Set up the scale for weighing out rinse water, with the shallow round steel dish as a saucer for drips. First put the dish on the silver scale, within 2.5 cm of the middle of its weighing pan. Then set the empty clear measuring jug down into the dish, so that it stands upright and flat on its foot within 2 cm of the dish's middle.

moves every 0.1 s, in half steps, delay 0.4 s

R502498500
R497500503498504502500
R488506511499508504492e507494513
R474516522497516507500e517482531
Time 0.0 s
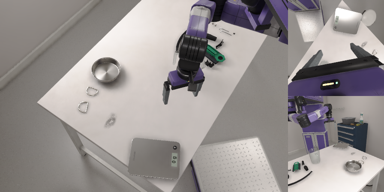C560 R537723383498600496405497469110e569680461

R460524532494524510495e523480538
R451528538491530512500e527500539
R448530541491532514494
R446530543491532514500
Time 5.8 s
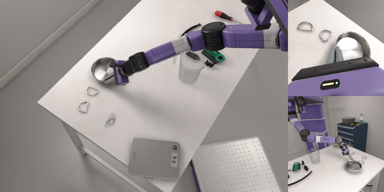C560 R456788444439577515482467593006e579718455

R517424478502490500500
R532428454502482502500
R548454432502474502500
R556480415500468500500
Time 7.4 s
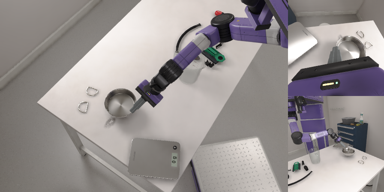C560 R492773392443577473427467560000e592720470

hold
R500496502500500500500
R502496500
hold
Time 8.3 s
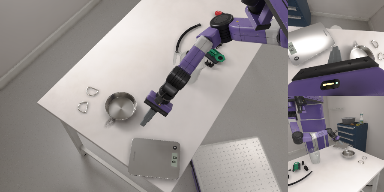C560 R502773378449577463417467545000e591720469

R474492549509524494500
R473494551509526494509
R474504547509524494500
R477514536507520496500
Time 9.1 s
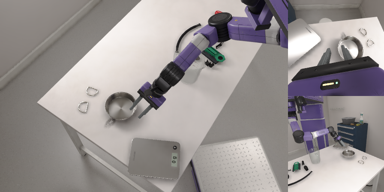C560 R494773393447583482428468562042e587717468

hold
R499510496
R495526497
R491542496498500500500
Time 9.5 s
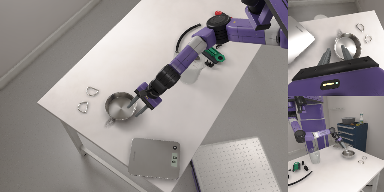C560 R491776396447584488432467565042e586717465

R487548497
R489538498500498502500
R495522497
R500508498
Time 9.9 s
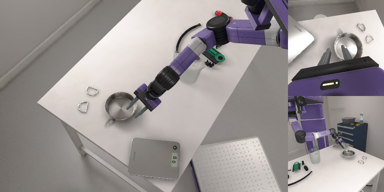C560 R490781395447584487432467565042e586720463

hold
hold
R502496500500500500460
R500496500500500500460
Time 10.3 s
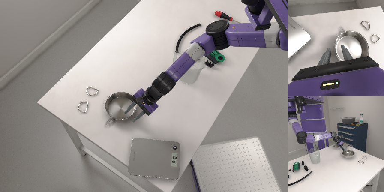C560 R487788395447584487431467565042e586722461

R500496500500500500460
hold
hold
R502496500500500500461
hold
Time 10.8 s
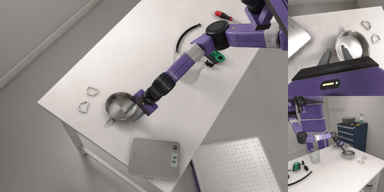C560 R487789394447584487431467565042e586722461

R504498499
R504496499
R504486499500500500500
R504474499
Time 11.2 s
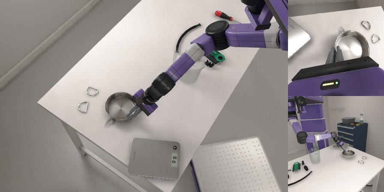C560 R487789395447584487431467565005e586722461

R500458500
R500448500
R502458500
R502472500
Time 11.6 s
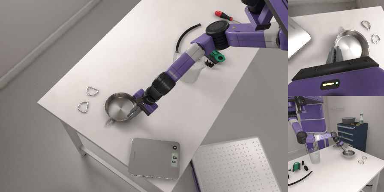C560 R487788394447584486431468565005e586722461

R500484500
hold
hold
hold
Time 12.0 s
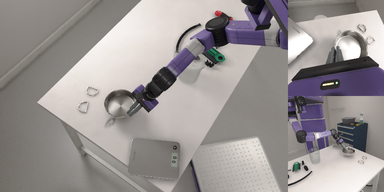C560 R488780394447584486431468565006e585718463

R508492490
R517486478502496502500
R530478460503492503500
R541476445500488502500
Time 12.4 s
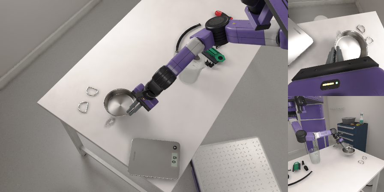C560 R487778395447584486431468565006e584717463

R548480433500484500500
R551486429500484502500
R553492426500484502500
R553494426500482502500
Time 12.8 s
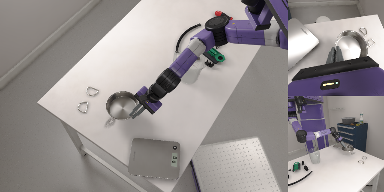C560 R492775388447584485429466562006e584717463

R553494426500480502500
R553496426502482502500
R553498426502482500500
R553498428500482500500
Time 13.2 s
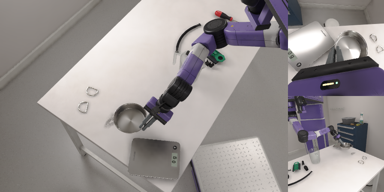C560 R503774372450583478422467552006e583718460

R552500431498484502500
R550502431500486502500
R544508441500488502500
R535512455
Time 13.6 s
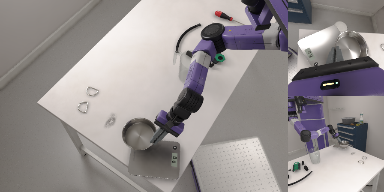C560 R515774356454584472415467540006e580720454

R522510472
R512504483500498502500
R506500492
hold
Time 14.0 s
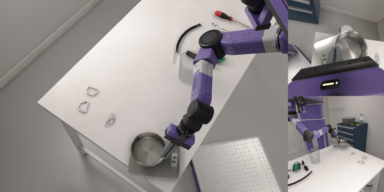C560 R525776342456584467411466532006e577722447

hold
R501502504
R499510504
R499518504
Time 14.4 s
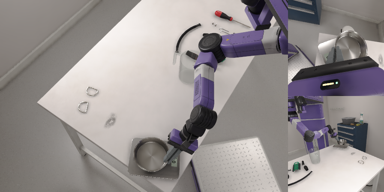C560 R527778338456583466411466531006e577724444

R499522504
R501518504
R502510502
R502504500
R502502500500500500528
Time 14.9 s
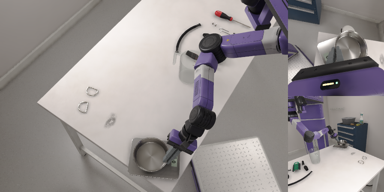C560 R527781339456584466411466531006e578725444

R502502500
hold
hold
hold
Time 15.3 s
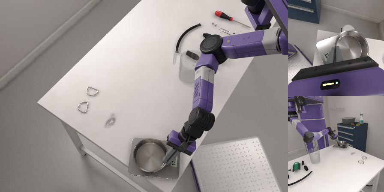C560 R526784339456583466411466531005e580727444

hold
R507480503
R510460510
R512436524498504500500
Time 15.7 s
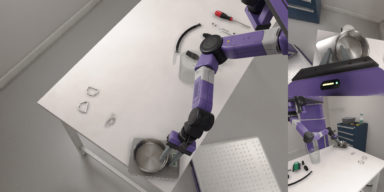C560 R526785339456583466411466531033e580727444

R513422540498508498500
R503434567496514499500
R492454588491520498500
R484466600491522498500
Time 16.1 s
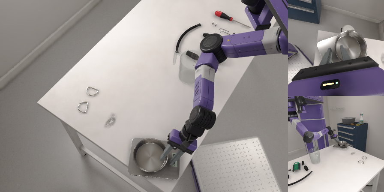C560 R527781340456583466411466531033e579725446

R482472601491524498500
R484474602491524498500
R489474603491524498500e558494565
R493474604489526498500e563494559
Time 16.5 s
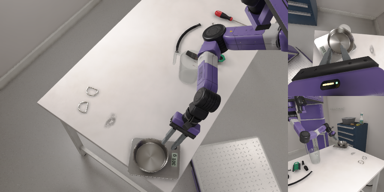C560 R528767355453582467415468542033e584722458

R497476603489526498500
R505476603491526498500
R512476604491526498503
R517476603489528498500
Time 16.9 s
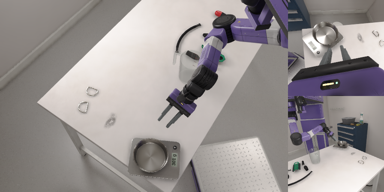C560 R524761377449581470424473559033e596722473

R523478601489528498500
R529480600489526498500
R537482596489526498500
R542482595491528498500
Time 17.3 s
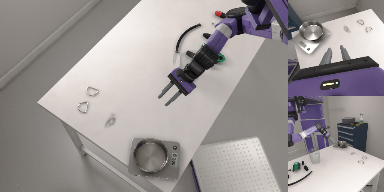C560 R524756401444579475437480575033e613722484

R548482594491528498500
R554484590489526498503
R559486587489526496500
R564486584491526496500
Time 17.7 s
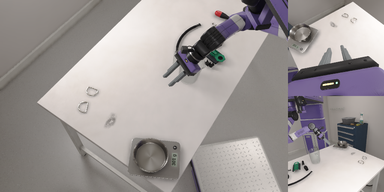C560 R531752424440578480454488588036e633723491

R566488581491524498504
R569488578491524498500
R569492577491524498505
R559504569491522498500
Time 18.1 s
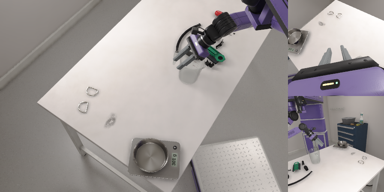C560 R542749444438577486474496596036e655724493

R544516558491518498500
R523524536496512499500
R503522514
R497512503
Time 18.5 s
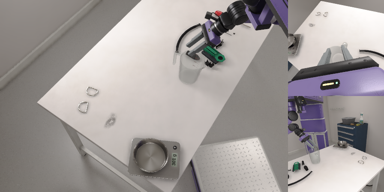C560 R557747462437577493492503600041e678723489

hold
hold
R502498498
hold
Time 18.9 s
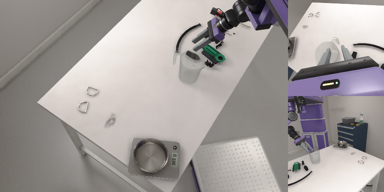C560 R563752471437577496502507600041e687725483

R498504498
R494516499
R489530498
R485544495
R483542498
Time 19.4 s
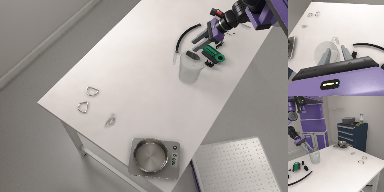C560 R563752471437577496502507600041e687725483

R489528498
R495514497
hold
R500500500500500498500
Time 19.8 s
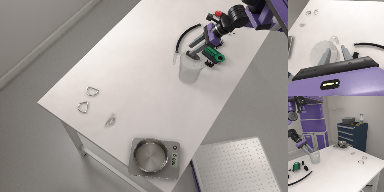C560 R560760471437577496502507600041e685729481

hold
hold
R502496500500500500460
hold
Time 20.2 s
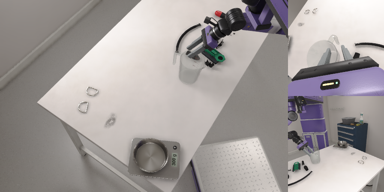C560 R559764470437577496502507600041e685731480

R500498498
hold
hold
hold
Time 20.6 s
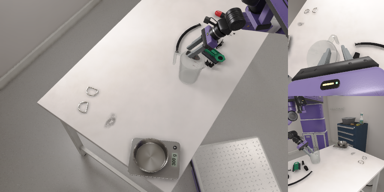C560 R559764471437578495502507600023e684730480

R500490500
R500474500
R499446496
R496420491
R484414475500498502500
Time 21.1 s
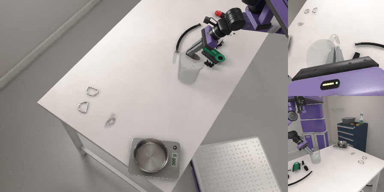C560 R559764470437578496502507600006e684730480

R468424452500494502500
R455448430498492500500
R448474418498492500500
R445490412500492502500
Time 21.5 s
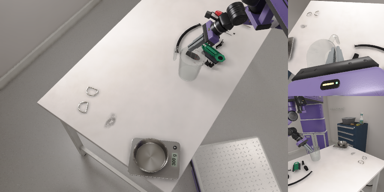C560 R558753470438578496502507600006e681726485

R445494412500490502500
R446496410498490500500
R450496409498490500500
R452496408500490500500
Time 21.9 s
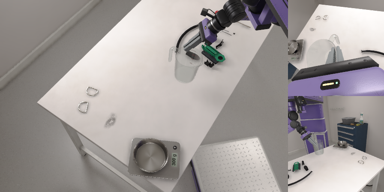C560 R549742456438578492497507600006e663722493

R452496408500492502500
R454496406498492502500
R456496407498490500500
R458494407500490500500
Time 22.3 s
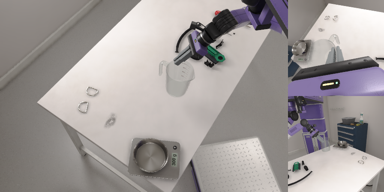C560 R537741436439578488489507599006e640722493

R458494405500490502500
R460496405498490502500
R462496404498490500500
R463494404498490500500
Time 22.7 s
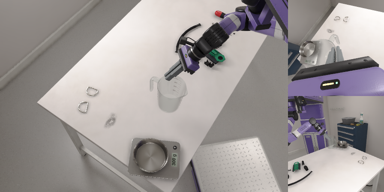C560 R526741415440578484482507598006e618722487

R465494403498490502500
R467496403500492502500
R467496403500492500500
R469498411498492500500
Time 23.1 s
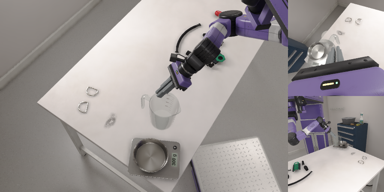C560 R517741394441578479475507597006e598720476

R472506422498492502500
R478510441
R488510464498498500500
R496506482
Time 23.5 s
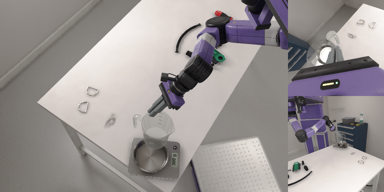C560 R509741372443578476469507595006e582716461

hold
hold
hold
hold
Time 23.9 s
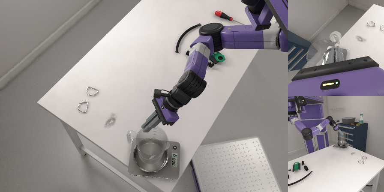C560 R504744358443578473465507594006e575715451

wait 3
R502504502
R504514501
R506526501
R506532501
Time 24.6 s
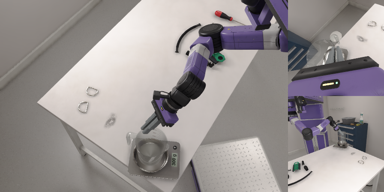C560 R503744358443578473465507593006e575716451

R502530502
R502528502
R504520501
R504510499
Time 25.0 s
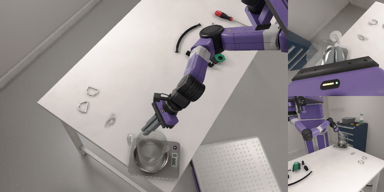C560 R504749358443578473465507593006e577718451

R503504497
R502502500
hold
hold
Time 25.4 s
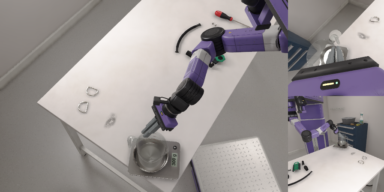C560 R504755358443578473465507593006e579721451

hold
R502500500500500500532
hold
hold
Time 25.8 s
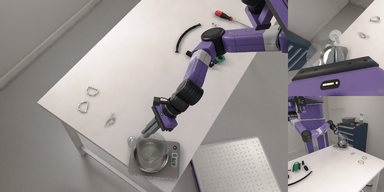C560 R504756358443578473465507593006e580722451

hold
hold
hold
R506490501
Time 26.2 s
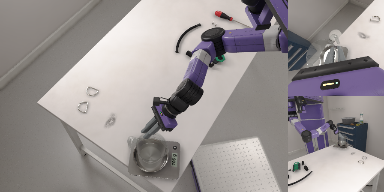C560 R504756358443578473465507593025e580722451

R509478502
R513458505500500500507
R523436509
R530420514500500500536
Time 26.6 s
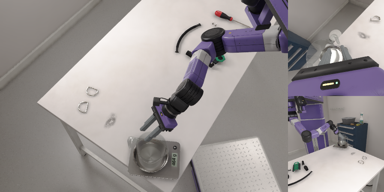C560 R504756358443578473465507593038e580722451

R537416516
R537422516502500500535
R532434515
R525450511500500500515
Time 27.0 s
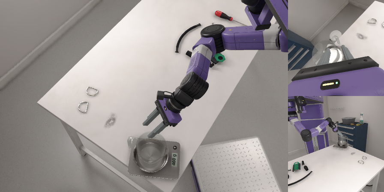C560 R508745360443578473465508593055e578719453

R518468506
R509480502
hold
hold
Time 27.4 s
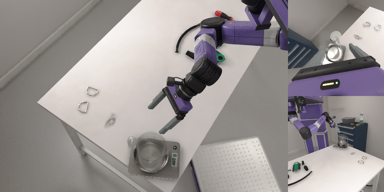C560 R515730363443578473465507593109e576711456

hold
R504498501
hold
hold
hold
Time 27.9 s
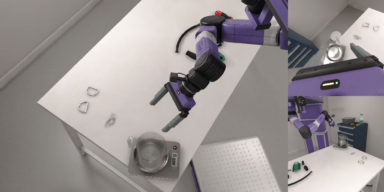C560 R516727364443578473465507593110e575709457

hold
hold
hold
hold
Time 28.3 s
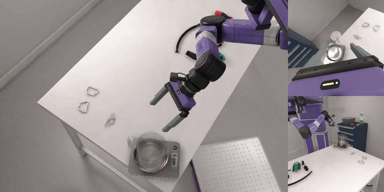C560 R516727364443578473465507593110e575709457

hold
hold
hold
hold
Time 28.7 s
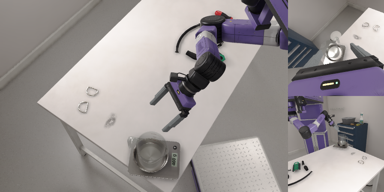C560 R516727364443578473465507593110e575709457

hold
